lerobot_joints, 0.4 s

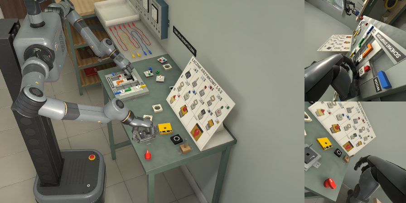R joints 40 101 -75 122 17 -34 66, 541 -403 143, 17 -31 -93, 97 22 10, 39, tips 17 8 116, 27 84 117, 6 44 75, -13 40 67. L joints -7 76 -45 118 -25 -12 51, 444 236 23, 43 8 -90, -57 80 -20, 6, tips 16 -30 107, 25 -59 109, 6 -45 67, -13 -42 60. Torso joints 769. Camera 539 -1415 1292, 2 74 -67, 100 -4 -1
{"right_j1.pos": 40.4, "right_j2.pos": 101.0, "right_j3.pos": -75.0, "right_j4.pos": 121.5, "right_j5.pos": 17.2, "right_j6.pos": -33.7, "right_j7.pos": 65.7, "right_grip.pos": 41, "right_thumb_x.pos": 17.0, "right_thumb_y.pos": 8.4, "right_thumb_z.pos": 115.8, "right_index_x.pos": 27.2, "right_index_y.pos": 84.3, "right_index_z.pos": 117.1, "right_middle_x.pos": 5.6, "right_middle_y.pos": 43.7, "right_middle_z.pos": 74.6, "right_ring_x.pos": -13.1, "right_ring_y.pos": 40.3, "right_ring_z.pos": 66.6, "left_j1.pos": -6.7, "left_j2.pos": 76.3, "left_j3.pos": -44.7, "left_j4.pos": 118.4, "left_j5.pos": -24.6, "left_j6.pos": -11.5, "left_j7.pos": 50.5, "left_grip.pos": 6, "left_thumb_x.pos": 16.3, "left_thumb_y.pos": -29.6, "left_thumb_z.pos": 106.7, "left_index_x.pos": 25.1, "left_index_y.pos": -59.5, "left_index_z.pos": 109.0, "left_middle_x.pos": 5.6, "left_middle_y.pos": -44.7, "left_middle_z.pos": 66.7, "left_ring_x.pos": -13.4, "left_ring_y.pos": -41.9, "left_ring_z.pos": 59.7, "t1.pos": 768.5}

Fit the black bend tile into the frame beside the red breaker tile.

{"right_j1.pos": 40.4, "right_j2.pos": 101.0, "right_j3.pos": -75.0, "right_j4.pos": 121.5, "right_j5.pos": 17.2, "right_j6.pos": -33.7, "right_j7.pos": 65.7, "right_grip.pos": 40, "right_thumb_x.pos": 17.1, "right_thumb_y.pos": 8.4, "right_thumb_z.pos": 115.8, "right_index_x.pos": 27.0, "right_index_y.pos": 84.2, "right_index_z.pos": 117.1, "right_middle_x.pos": 5.6, "right_middle_y.pos": 44.1, "right_middle_z.pos": 73.9, "right_ring_x.pos": -13.3, "right_ring_y.pos": 40.3, "right_ring_z.pos": 66.2, "left_j1.pos": -5.9, "left_j2.pos": 79.6, "left_j3.pos": -44.2, "left_j4.pos": 121.1, "left_j5.pos": -22.2, "left_j6.pos": -13.3, "left_j7.pos": 51.8, "left_grip.pos": 7, "left_thumb_x.pos": 16.8, "left_thumb_y.pos": -30.1, "left_thumb_z.pos": 107.7, "left_index_x.pos": 25.1, "left_index_y.pos": -61.0, "left_index_z.pos": 109.0, "left_middle_x.pos": 5.6, "left_middle_y.pos": -44.2, "left_middle_z.pos": 69.2, "left_ring_x.pos": -13.4, "left_ring_y.pos": -41.4, "left_ring_z.pos": 62.2, "t1.pos": 768.5}
